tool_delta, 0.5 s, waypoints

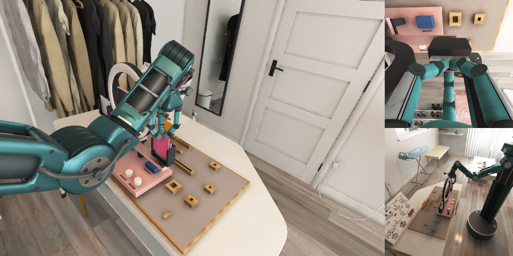R -55 327 507, -4 100 0, 29 1 -96, 1, tips 0 -8 152, 6 4 152, -10 6 152. Base. Camera 595, 6 51 86, 99 -11 0

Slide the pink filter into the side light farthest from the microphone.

R500500502499501500520t500489501i511506500m493504500 B500500500
